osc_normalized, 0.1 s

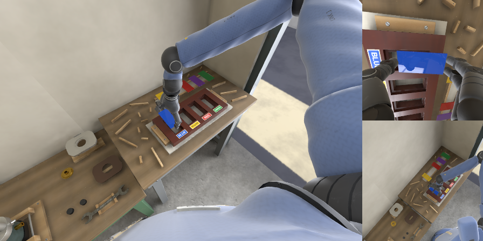R 649 -70 81, 15 10 -98, 88 43 18, 114, tips 0 -71 177, 15 65 178, -15 65 178. Base. Head -13 53. Camera 129 -20 743, 58 -13 -80, -23 -97 0

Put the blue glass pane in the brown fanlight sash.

[0.004, -0.003, -0.021, 0.043, 0.018, 0.010, -0.30, 0.000, 0.000, 0.000, 0.000, 0.000, 0.000, 0.000, 0.000, 0.000, 0.000, 0.000, 0.000, 0.000, 0.000]
